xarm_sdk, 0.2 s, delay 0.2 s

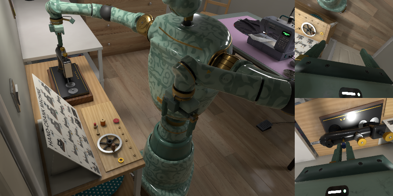R 362 -679 293, 2 1 -100, 21 98 1, 14. L 338 258 381, 0 0 -100, 0 100 0, 110. Base. Camera 802 599 940, -53 -57 -63, -77 64 7
right.set_servo_cartesian([362.0, -678.8, 292.9, 179.3, 1.1, 167.8])
right.set_gripper_position(108)
left.set_servo_cartesian([338.4, 257.6, 381.3, 180.0, 0.3, 180.0])
left.set_gripper_position(850)
base.move(0.0, 0.0, 0.0)

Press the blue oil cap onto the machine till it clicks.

right.set_servo_cartesian([362.2, -679.4, 273.6, 179.6, 1.3, 167.8])
right.set_gripper_position(61)
left.set_servo_cartesian([338.3, 258.2, 381.2, 180.0, 0.3, 180.0])
